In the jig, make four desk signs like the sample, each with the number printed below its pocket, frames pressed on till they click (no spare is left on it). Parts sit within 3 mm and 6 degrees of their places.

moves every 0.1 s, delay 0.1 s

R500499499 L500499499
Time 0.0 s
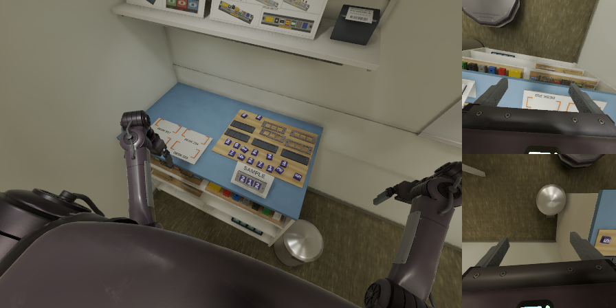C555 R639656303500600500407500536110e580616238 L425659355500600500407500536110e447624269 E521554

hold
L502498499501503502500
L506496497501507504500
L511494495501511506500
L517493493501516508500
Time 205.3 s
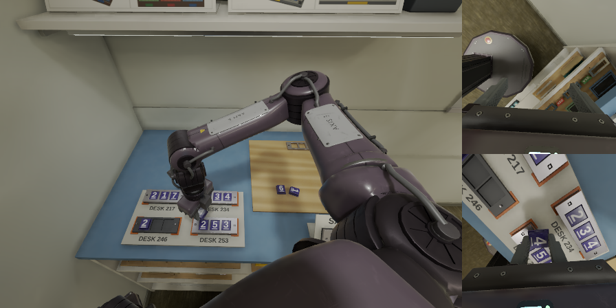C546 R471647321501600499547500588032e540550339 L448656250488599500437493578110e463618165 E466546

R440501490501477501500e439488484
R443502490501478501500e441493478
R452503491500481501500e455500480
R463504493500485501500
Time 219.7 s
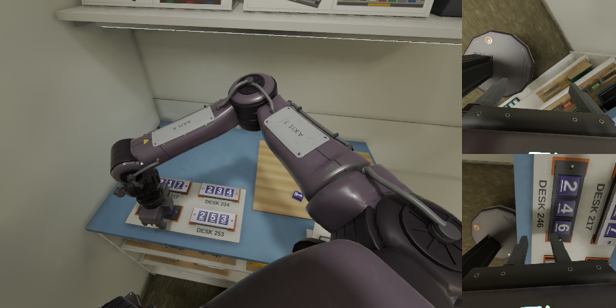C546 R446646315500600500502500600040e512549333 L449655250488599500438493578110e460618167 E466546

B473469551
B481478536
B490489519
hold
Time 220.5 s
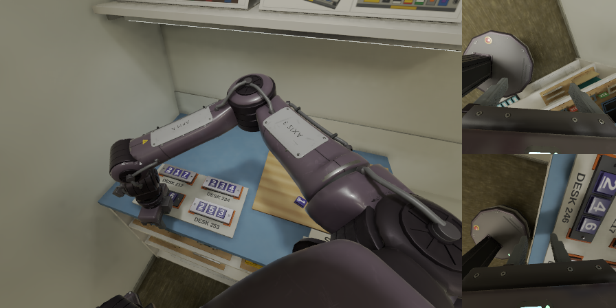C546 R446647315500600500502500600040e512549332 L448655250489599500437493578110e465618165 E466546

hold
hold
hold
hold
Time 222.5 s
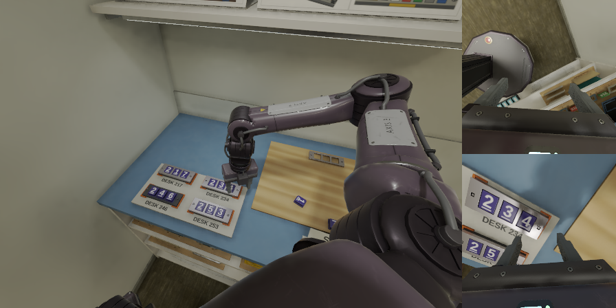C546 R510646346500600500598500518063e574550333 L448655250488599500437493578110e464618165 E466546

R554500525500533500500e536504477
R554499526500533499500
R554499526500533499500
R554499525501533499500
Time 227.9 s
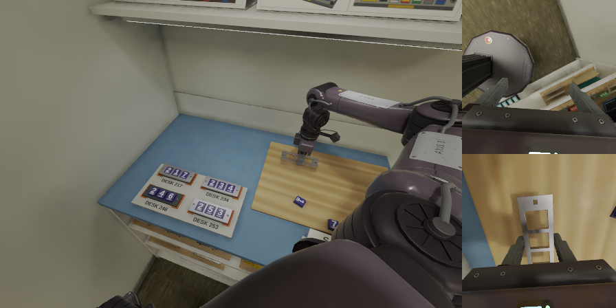C546 R569646381500600500467500406051e597554317 L447655250488599500437493578110e463618165 E466546

R441499482e483496515 Le500500501
R440499482
R441498483
R441498483
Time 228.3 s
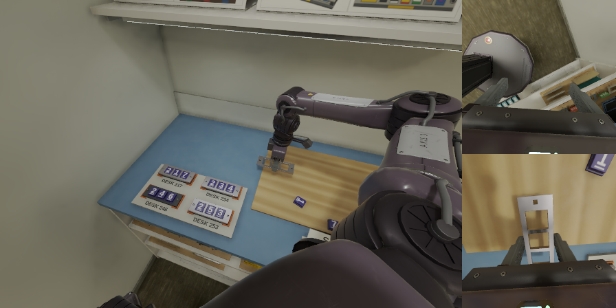C546 R543647374500600500467500406051e590553323 L447656250488599500438493578110e463618165 E466546

R441499482
R441499482e464499520 Le500501500
R441499483e460498519
R441498483e457500517
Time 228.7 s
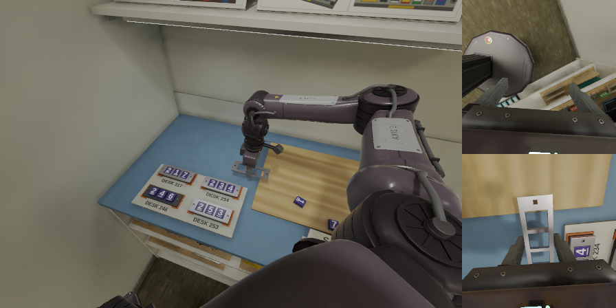C546 R516647366500600500467500406051e576553332 L447655250488599500437493578110e463618165 E466546

R441499482e453495515
R441499482e450495512
R441498483e446492508 Le502502502
R442498483e445492504
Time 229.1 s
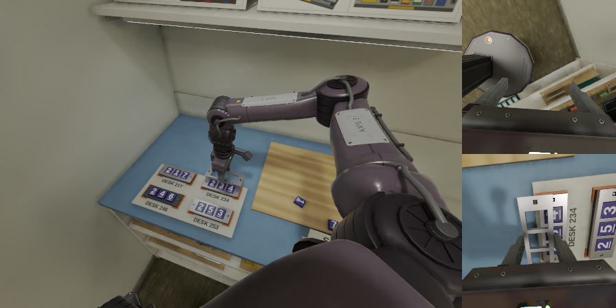C546 R490647359500600500467500406051e556552338 L448656250488599500437493578110e463618165 E466546

R441497483
R441499482
R442500482e443501490
R443501483e441497484 Le501501502
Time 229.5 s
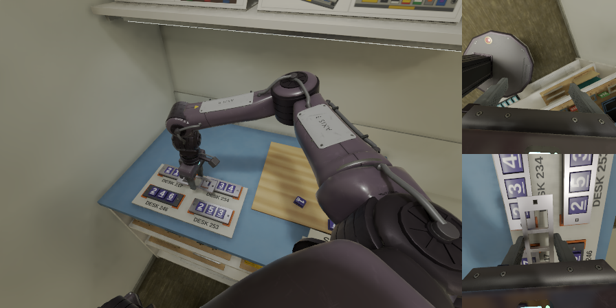C546 R464647352500600500467500406051e531551338 L448656250488599500438493578110e463618165 E466546

R445501484e444502479
R454502487e453507479
R465503489
R480503493
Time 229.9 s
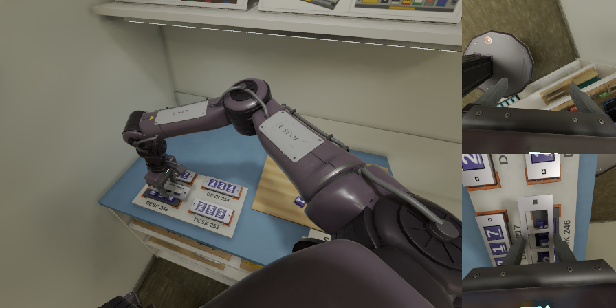C546 R441648345500600500467500406051e508552330 L448656250488599500437493578110e464618165 E466546

R491502497
hold
hold
hold
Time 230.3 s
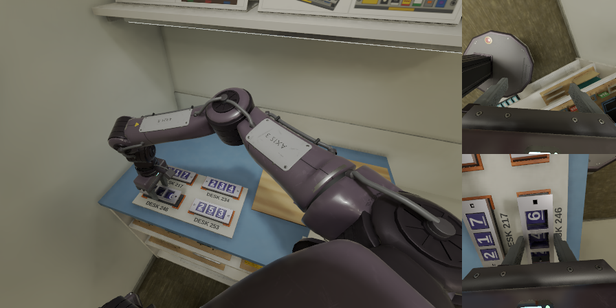C546 R434650344500600500467500406051e502554327 L448656250488599500438493578110e463618165 E466546

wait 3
R502499500
hold
R502499500
hold
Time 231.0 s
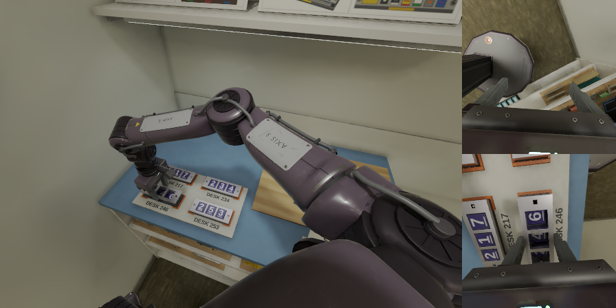C546 R435650344500600500467500406051e502554327 L448656250488599500437493578110e463618165 E466546

hold
R502503499
R503506499500499500500
R502506500
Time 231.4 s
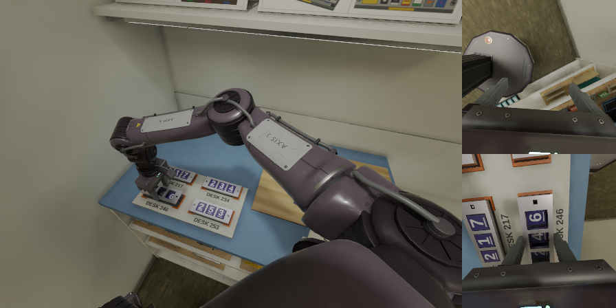C546 R435651344500600500467500406051e502554327 L448656250488599500437493578110e463618165 E466546

R501505500
R501506499
R501506499
R501503499
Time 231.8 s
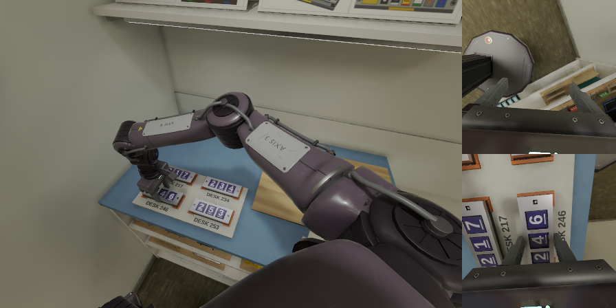C546 R435654344500600500468500405051e502556327 L448656250488599500437493578110e463618165 E466546

hold
hold
R501503499
R501506499
R502508499
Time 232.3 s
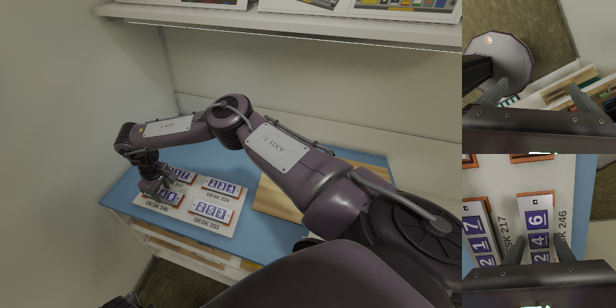C546 R435655344500600500468500405051e502557327 L448656250488599500437493578110e463618165 E466546

R502510499
R502512499
hold
hold
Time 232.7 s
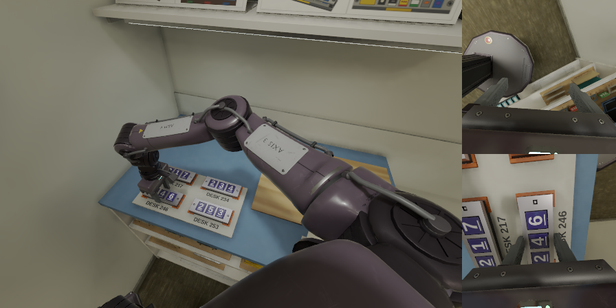C546 R434655345500600500468500405051e501558327 L448656251488599500438493578110e463618166 E466546

hold
R502507500
R502502500
R502499500
R502497499
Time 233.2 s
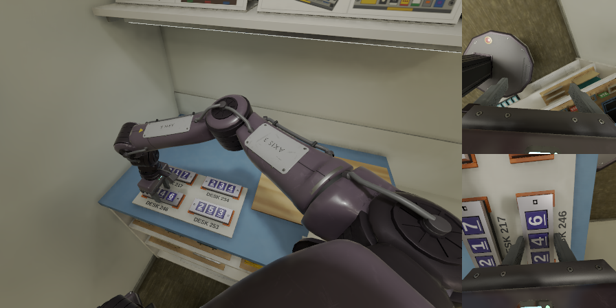C546 R435655344500600500468500405051e501557327 L448656251489599500437493578110e463618166 E466546

R502496499
hold
hold
hold
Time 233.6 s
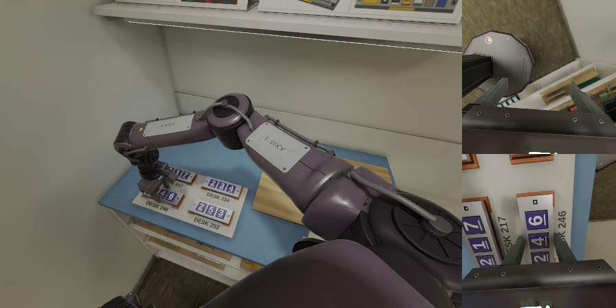C546 R435654344500600500468500405051e502557327 L448656250488599500437493578110e464618165 E466546

R501498500
R501497500
hold
R501498499501500500500
hold
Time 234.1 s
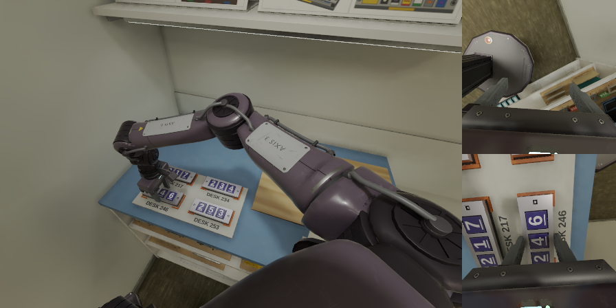C546 R435654344500600500468500405051e502557327 L448656250488599500437493578110e464618165 E466546

R501499499
hold
R501499499
R501500498
R501502498
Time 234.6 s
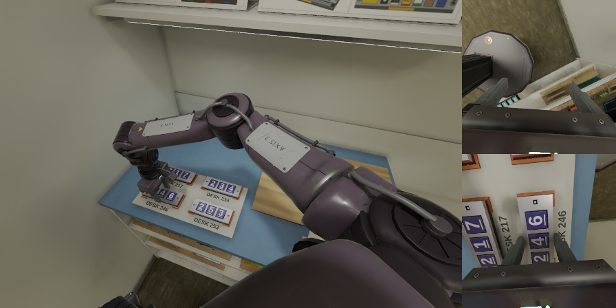C546 R435654344500600500468500405051e502557327 L448656250488599500437493578110e464618165 E466546

R501503499
R501502499
hold
hold
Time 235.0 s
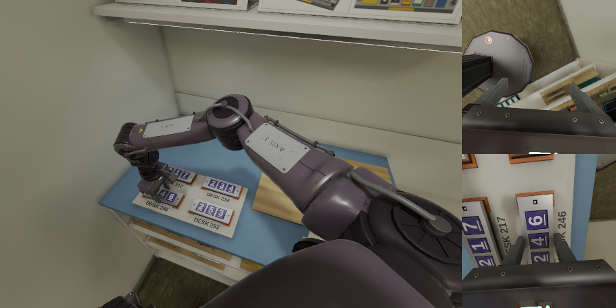C546 R435655344500600500468500405051e502557326 L448656250488599500437493578110e463618165 E466546

R501500499500500500510
R501500499500500500508
hold
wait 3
R501495499
